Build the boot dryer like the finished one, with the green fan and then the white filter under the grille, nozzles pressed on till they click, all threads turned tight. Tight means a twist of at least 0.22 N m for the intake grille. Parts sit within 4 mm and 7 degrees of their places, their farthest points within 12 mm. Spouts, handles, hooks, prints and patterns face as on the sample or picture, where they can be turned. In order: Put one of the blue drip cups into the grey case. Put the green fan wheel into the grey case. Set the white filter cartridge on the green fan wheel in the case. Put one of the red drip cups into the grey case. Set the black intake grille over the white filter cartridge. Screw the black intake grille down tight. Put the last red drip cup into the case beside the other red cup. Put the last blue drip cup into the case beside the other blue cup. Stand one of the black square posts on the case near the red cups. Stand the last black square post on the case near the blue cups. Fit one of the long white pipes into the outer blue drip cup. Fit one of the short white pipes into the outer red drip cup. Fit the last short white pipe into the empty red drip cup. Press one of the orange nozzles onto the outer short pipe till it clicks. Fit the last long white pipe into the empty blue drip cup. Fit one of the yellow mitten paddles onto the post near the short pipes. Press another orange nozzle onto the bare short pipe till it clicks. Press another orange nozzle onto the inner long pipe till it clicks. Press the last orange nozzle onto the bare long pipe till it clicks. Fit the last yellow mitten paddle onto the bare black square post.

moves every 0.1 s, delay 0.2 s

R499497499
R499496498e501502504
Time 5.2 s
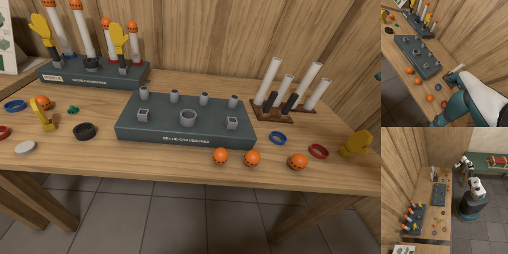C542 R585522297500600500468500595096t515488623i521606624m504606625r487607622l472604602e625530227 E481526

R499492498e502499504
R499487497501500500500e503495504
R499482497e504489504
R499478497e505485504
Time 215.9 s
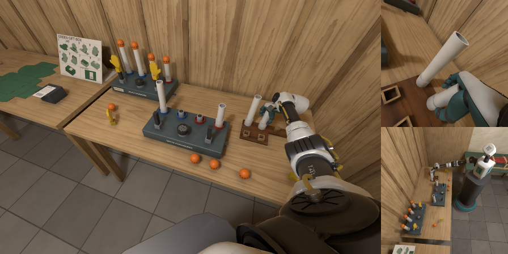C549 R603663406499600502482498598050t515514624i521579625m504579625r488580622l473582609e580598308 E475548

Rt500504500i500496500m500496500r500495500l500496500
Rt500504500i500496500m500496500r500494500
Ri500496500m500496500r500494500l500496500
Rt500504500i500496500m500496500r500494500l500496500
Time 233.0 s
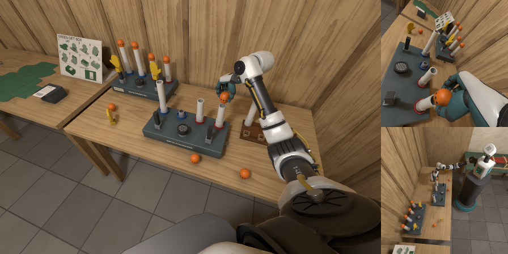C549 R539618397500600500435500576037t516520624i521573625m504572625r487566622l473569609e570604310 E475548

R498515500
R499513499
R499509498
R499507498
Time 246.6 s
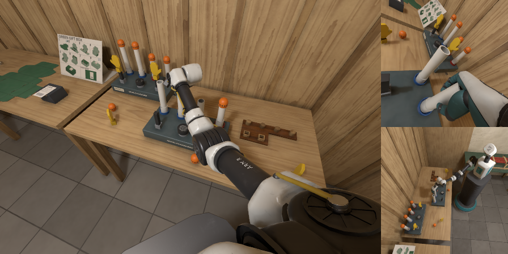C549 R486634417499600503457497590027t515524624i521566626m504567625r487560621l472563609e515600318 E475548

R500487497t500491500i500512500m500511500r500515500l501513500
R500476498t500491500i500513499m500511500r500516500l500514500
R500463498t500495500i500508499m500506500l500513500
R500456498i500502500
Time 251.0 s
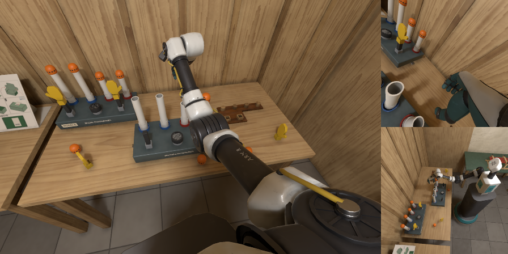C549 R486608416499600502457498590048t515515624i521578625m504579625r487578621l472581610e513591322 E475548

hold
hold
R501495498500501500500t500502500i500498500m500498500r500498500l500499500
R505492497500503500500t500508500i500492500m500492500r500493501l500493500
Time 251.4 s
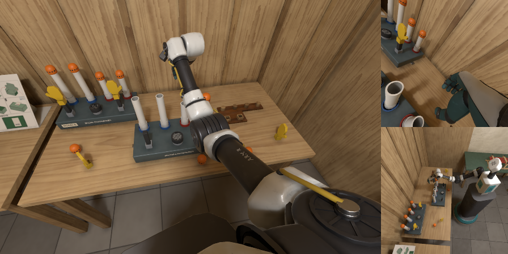C549 R487608416499600502457498590048t515515624i521578625m504579625r487578621l472581610e513591322 E475548

R518492494500508500500t500507500i500496500m500498500r500495500l500494500
R533495491500513500500t500503500i500496500m500496500l500498500
R547501489500517500500t500503500i500495500m500495500r500495500l500496500
R554505488500520500500m500495500
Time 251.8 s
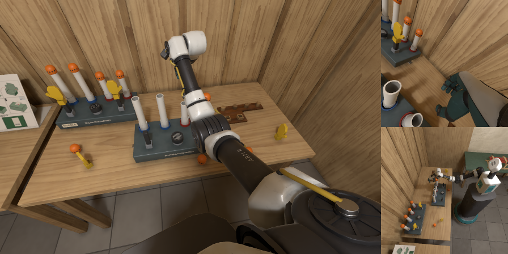C549 R493606414499600502465498594037t515521624i521573625m504574625r487573621l472575610e516594321 E475548

R556510487500520500500t500503500i500496500m500495500
R556511487500521500500t500503500l500497500
R556513487499521499500i500498500m500499500
R556514487499521499500t501512498i500493499m501497499
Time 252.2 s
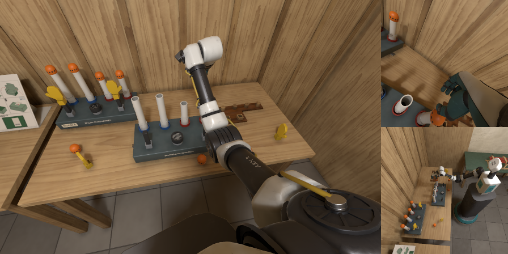C549 R513610410499600502491498600029t515524624i521568625m504568625r487568622l472572610e528604318 E475548

R555515487499521500500t500502500i500498500m500499500
R556515487500521500500i500502500m500501500
R555515487500521500500m500501500
R555516487500521499500m500501500
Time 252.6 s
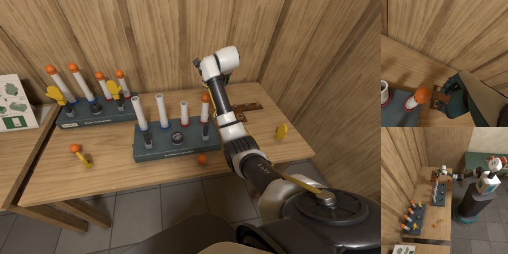C549 R535616406500600501518499598022t516529624i521565625m504567625r487568622l472570610e542610314 E475548

R555517487499521500500
R555517487499521500500
R555517488500521500500
R555518488500521499500
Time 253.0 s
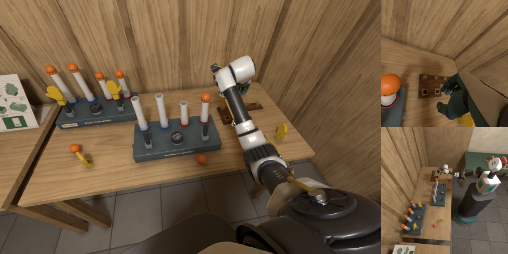C549 R556623402500600501545499590025t515527624i521567625m504567625r487568622l472570610e558612309 E475548

R554518487500521500500
R554518487500521500500
R554518487500521500500
R554519488500521499500
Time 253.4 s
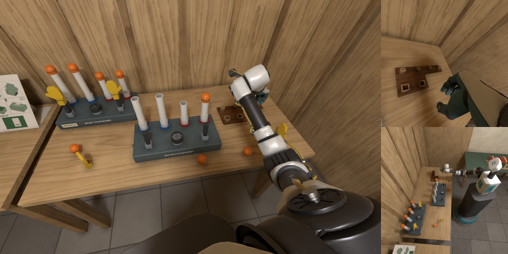C549 R576630397500600501567500574025t515527624i521567625m504567625r487568622l472570610e572610303 E475548

R554519488500521500500
R554520488500521500500
R553520488500521500500
R552520488500520500500
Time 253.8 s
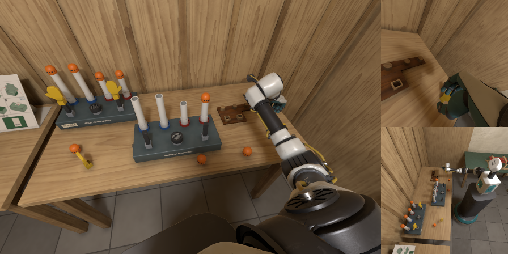C549 R597638394500600500585500553025t515527624i521567625m504567625r487568622l472570610e581607300 E475548

R545518489500518500500
R538515490500515499500
R527512493500512499500
R518508495500508499500
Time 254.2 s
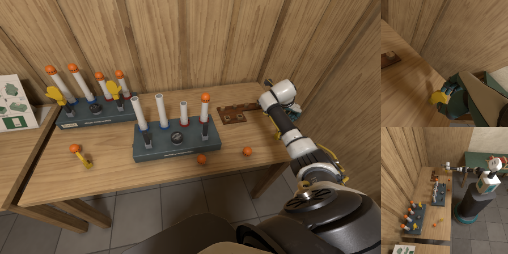C549 R615646390500600500595500531025t515527624i521567625m504567625r487568622l472570610e584604300 E475548

R509504497500504500500
R504500498500502500500
hold
hold
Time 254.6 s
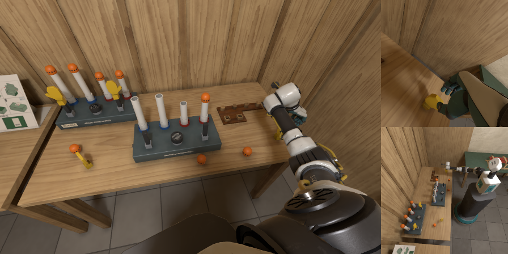C549 R620649389500600500597500523025t515527624i521567625m504567625r487568622l472570610e583604301 E475548

hold
R499509500500501500500
R500521501500502500500
R499533501500502500500
R499536500
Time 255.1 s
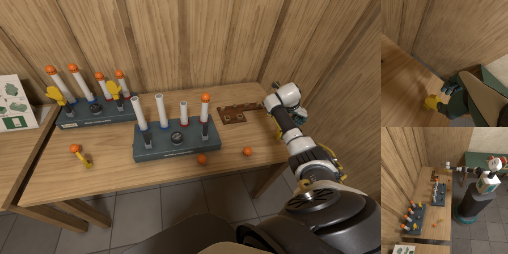C549 R621651389500600500597500522025t515527624i521567625m504567625r487568622l472570610e581604303 E475548

R499534499
R499529498
R499521499
R499515498
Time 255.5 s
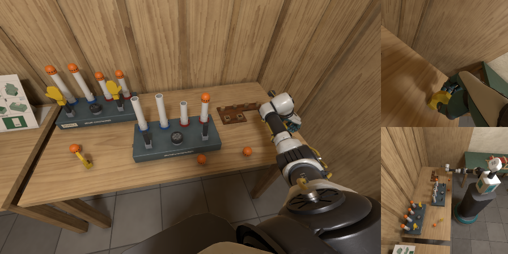C549 R621665389500600500598501521025t515527624i521567625m504567625r487568622l472570610e574607306 E475548

R499507498
hold
hold
hold
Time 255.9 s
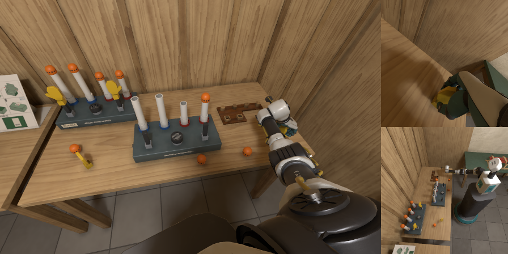C549 R621671389500600500598500521025t515527624i521567625m504567625r487568622l472570610e571607307 E475548

hold
hold
hold
R499497498
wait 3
Rt500504500i500495500m500496500r500495500l500494500
hold
Ri500495500m500495500r500494500l501494500
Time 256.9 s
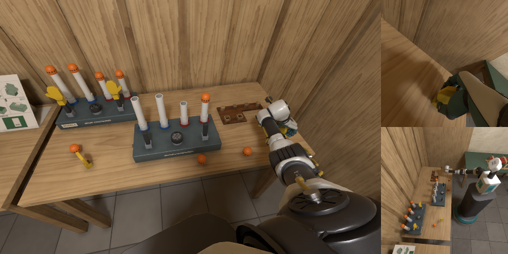C549 R621671389500600500598500521024t515527624i521566625m504567625r487567622l472569610e571607307 E475548

Rt500503500i500495500m500495500r500494500l501493499
Rt500503500i500495500m500495500r500494500l500494500
Ri500495500m500495500r500494500l500494500
Rt500503500i500495500m500495500r500494500l500495500
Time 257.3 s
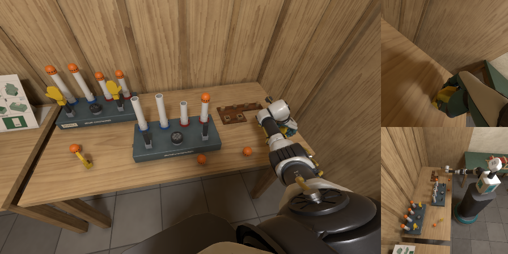C549 R621671389500600500598500521013t515532624i521560626m504560625r487559622l473560609e571607307 E475548

Rt500499500i500499500m500495500r500494500l500494500
Rm500495500r501495500
Rt500502500i500498499m500500499r501496500
Rt500511497i500493498m500500499
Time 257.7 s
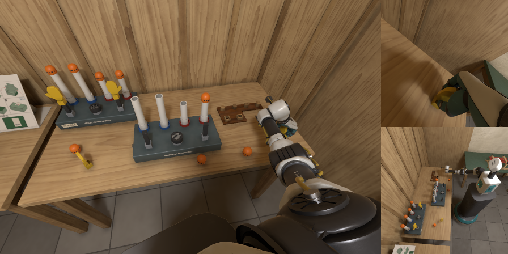C549 R621670389500600500598500521010t515531624i521558626m504555626r487552622l472553610e571607307 E475548

Rt501519494i499490496m500498498
Rt502523492i499488496m500495498r500497498
Rr500496498
R499490499500498500500i500487495
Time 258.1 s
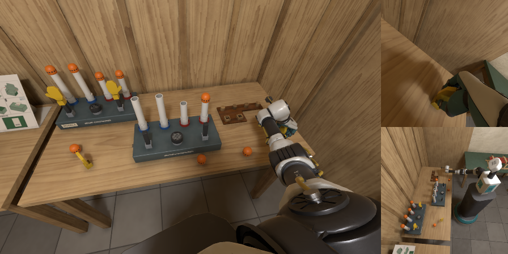C549 R621671389500600500598500521007t516534624i521557625m504555625r488551622l472552610e571607307 E475548

R498478499500495500500t501520493r501496498
R493467500500490499500
R483463501500484500500m501496498
R472466503500481500500
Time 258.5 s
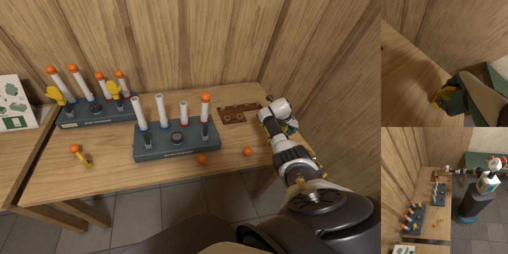C549 R620665390500600500596500527006t516534624i522557626m503554625r488551622l472552610e576608303 E475548

R465471505500479500500
R461476506500479500500
R461479507500479500500
R465481507500482501500
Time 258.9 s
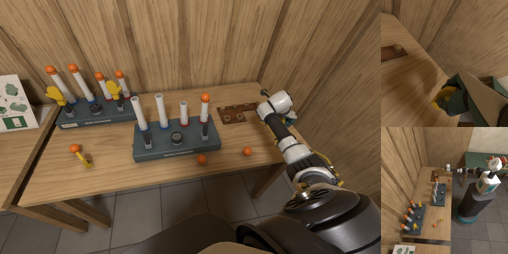C549 R608654392501600500586499551006t516534624i522556626m504554625r488551622l472552610e583608297 E475548

R472484505500485501500
R482488503500490501500
R491493500500495500500
R497497499
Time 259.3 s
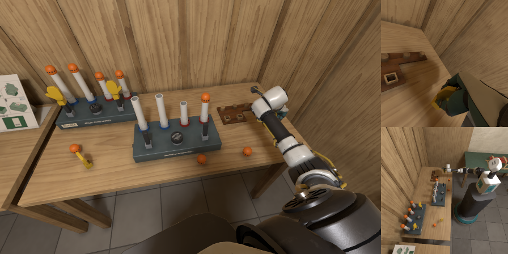C549 R598648394500600500574500567006t516534624i522556626m504554625r488551622l472552610e584608296 E475548

hold
Rt500521492i498487495
hold
hold
hold
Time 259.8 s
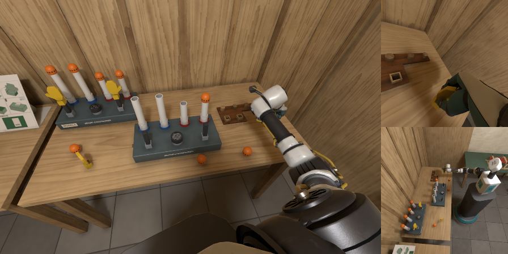C549 R597648394500600500573500568006t516534624i521557626m504554625r488551622l472552610e584608296 E475548

R500499500
hold
hold
hold
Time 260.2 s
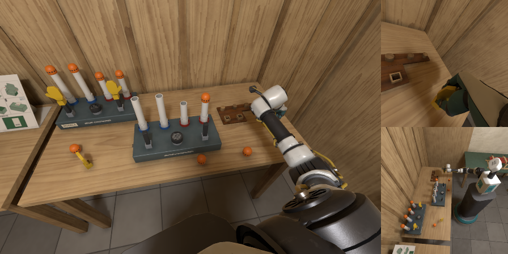C549 R597648394500600500573500568006t516534624i521557626m504554625r488551622l472552610e584608296 E475548

B500501500
Rt499520492r500497499 B501506497
B502517491
B504530483
B507543477
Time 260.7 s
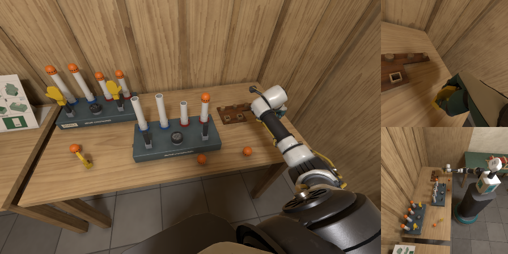C549 R596649394500600500573500568006t516534624i521557626m504554625r487551622l472552610e582608295 E475548

B509552472
B510560468
B510564466
B511567465
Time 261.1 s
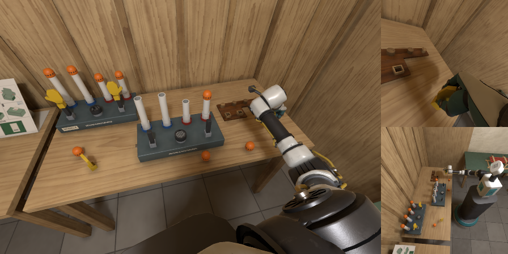C549 R596648394500600500573500568006t516534624i521557626m504554625r487551622l472552610e580609294 E475548

B511567464
B510562466
R500499500 B509557469
B508549474
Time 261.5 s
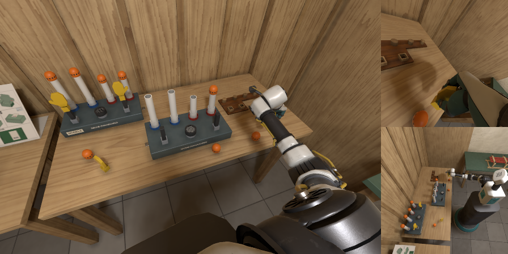C549 R597648395500600500573500568006t516534624i521557626m504554625r487551622l472552610e582608294 E475548

B506539479
B504527485
B502514492
hold
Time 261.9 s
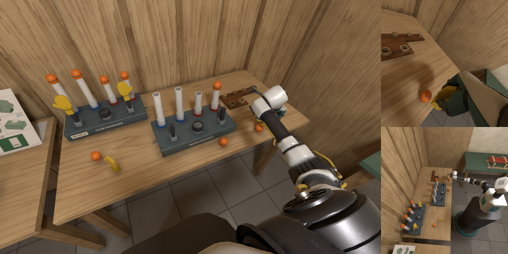C548 R598648395500600500573500568006t516534624i521557626m504554625r487551622l472552610e585608296 E475548

Rt498520493r501496498
hold
hold
hold
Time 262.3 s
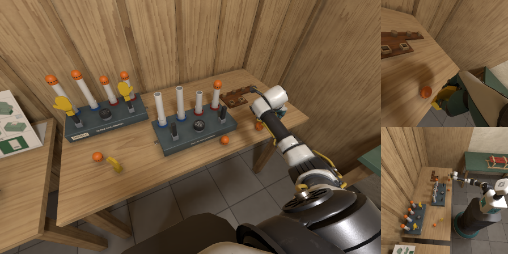C549 R598649395500600500573500568006t515534624i521557626m504554625r487551622l472552610e584608296 E475548

hold
hold
hold
hold
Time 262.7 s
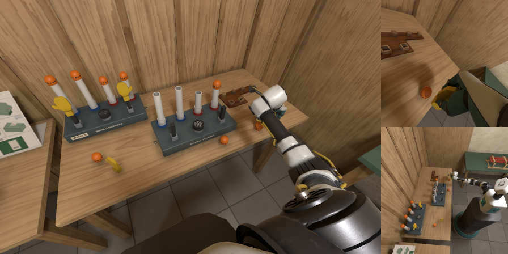C549 R597648394500600500573500568006t515534624i521556626m504554625r487551622l472552610e584608296 E475548

hold
hold
R498486499500493500500
R496474499500486500500
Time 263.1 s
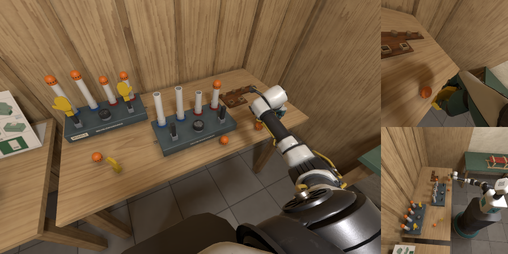C549 R597648394500600500573500568006t515534624i521556626m504554625r487551622l472552610e583608296 E475548

R492464500500481500500
R487464501500479500500
R481466502500478500500
R477469503500478500500
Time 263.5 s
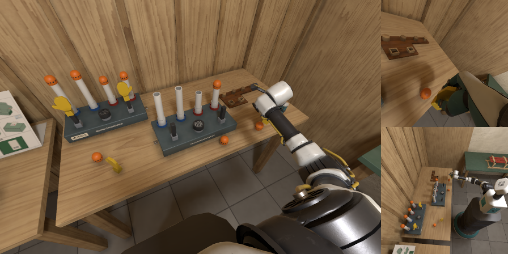C549 R595640395500600500560500580006t515534624i521556626m504554625r487551622l472552610e592601294 E475548

R472473504500479500500
R469477505500479500500
R467481506500479500500
R465484506500479501500
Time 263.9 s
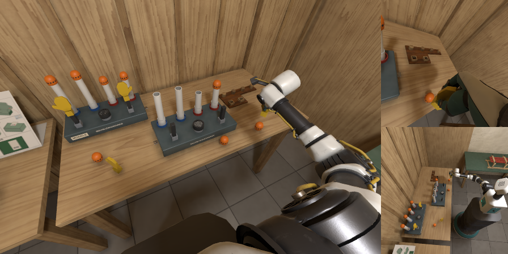C549 R586629396501600500535500593006t515534624i521556626m504554625r487551622l472552610e596596295 E475548

R464487506500478501500
R463490506500478500500
R463493506500479500500
R462494506500479500500
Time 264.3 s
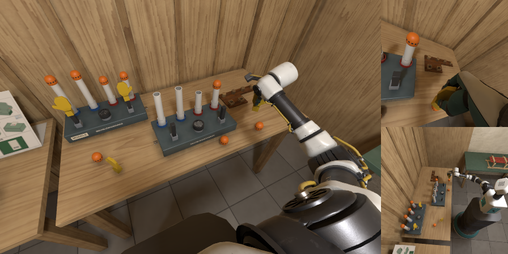C549 R574624398500600500508500600006t515534624i521556626m504554625r487551622l472552610e590599299 E475548

R462496505500479500500
R462497505500478500500
R463499505500479500500
R464500506500479500500
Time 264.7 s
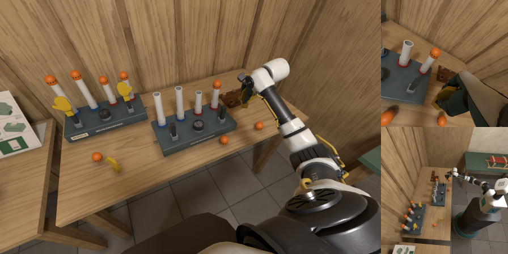C549 R560622401500600500480500598006t515534624i521556626m504554625r487551622l472552610e580603305 E475548

R467501505500481500500
R472502504501483500500
R478501502501488500500
R484501501500491500500
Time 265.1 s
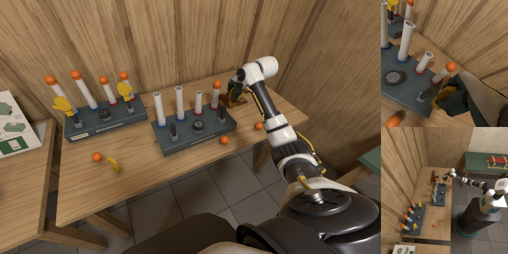C549 R547623403500600500455500589006t515534624i521556626m504554625r487551622l472552610e570605310 E475548

R489500500500494500500
R493500500500496500500
hold
hold
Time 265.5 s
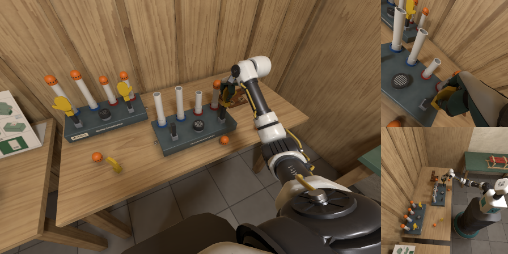C549 R541624404500600500445500584006t515534624i521556626m504554625r487551622l472552610e566606312 E475548

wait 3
R499500500500499500500
R499502501500498500500
R499504501500497500500
R499504500
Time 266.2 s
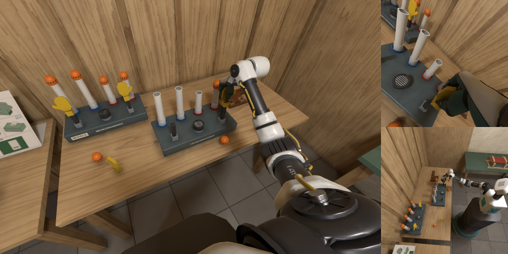C549 R541625405500600500444500583006t515534624i521556626m504554625r487551622l472552610e565605312 E475548

R499502499
R499500498
hold
hold
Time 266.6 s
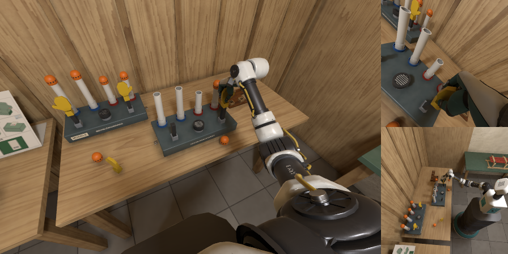C549 R541627405500600500442500581006t515534624i521556626m504554625r487551622l472552610e564605312 E475548

hold
R500499499
R500501499500499500500
R499502499500497501500
R499503498500495501500
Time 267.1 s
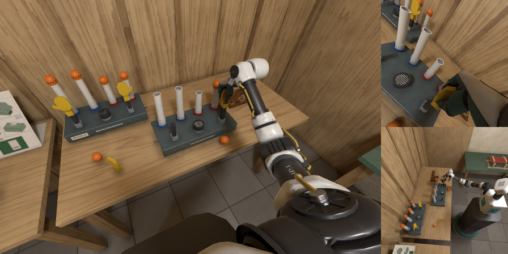C549 R541627405500600500442500581006t515534624i521556626m504554625r487551622l472552610e564606312 E475548

R500502498501501500500
R500501499501507500500
R499502499500506500500
R499502499500500500500
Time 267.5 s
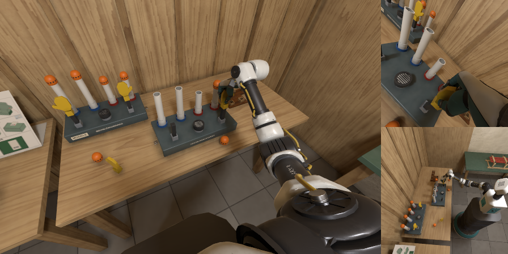C549 R541629405500600500441500581006t515534624i521556626m504554625r487551622l472552610e565606311 E475548

R499501498500497499500
hold
R500500498500499500500
hold
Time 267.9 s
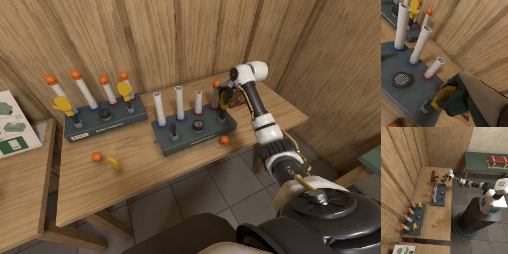C549 R541629405500600500442500582006t515534624i521556626m504554625r487551622l472552610e565606312 E475548

hold
hold
R500506498
R500511498
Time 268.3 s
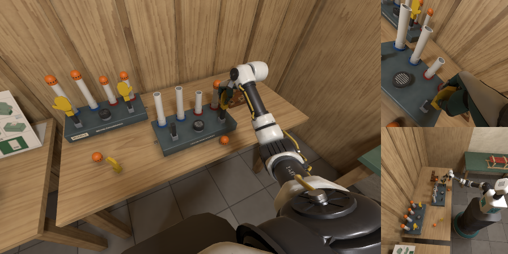C549 R541629405500600501442499581006t515534624i521556626m504554625r487551622l472552610e565606312 E475548

R500516498
R500517498
R500514498
hold
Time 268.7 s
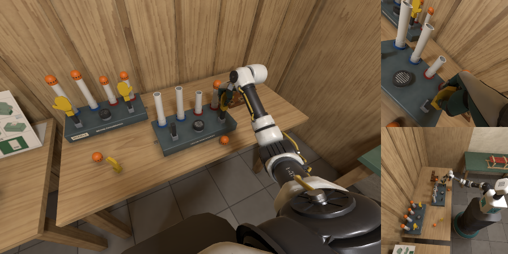C549 R541633406500600501442499581006t515534624i521556626m504554624r487551622l472552610e565608311 E475548

Rt500520493i499486495
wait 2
R499503499t500510497i500493497m500498499r501498499
R499500499t500501500i501500500m500499500r500500501
R499499499t500498500i500502500m500502500r500502500l500502500
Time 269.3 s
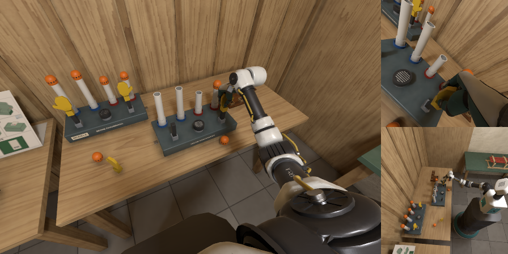C549 R541634406500600501442499581006t515533624i521556626m504554624r488551622l472552610e565608311 E475548

R499495498t500496500i500504500m500505500r500504500l500505500
R499483498t499491499i500512499m500513500r499517500l500515500
R499467498t500479499i500524499m500518500r500527500l500523500
R499451498t500481500i500522500m500522501r500522500l500523500
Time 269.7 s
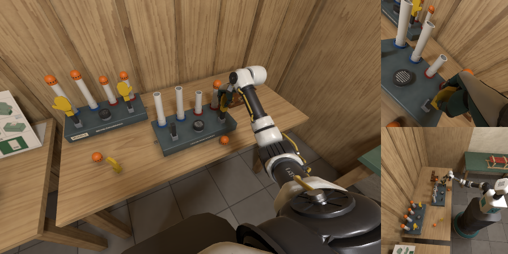C549 R541632405500600500442500581017t515529624i521561626m504560624r487557622l472558610e565607310 E475548

R501445498t500488500m500516501r501513499l501515500
R505453499500502500500i500504500r500508499l501509499
R513468499500505500500l500505499
R531484498499509500500m500501500r500503500
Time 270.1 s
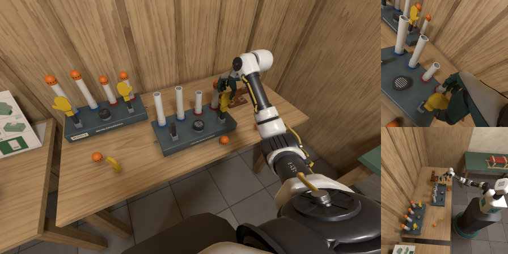C549 R541614405500600501442499582056t515511624i521583626m504582625r488580622l473582610e566601315 E475548

R549492497500512500500l500502500
R560503496500514500500
R561511496500514500500
R559520497500514500500
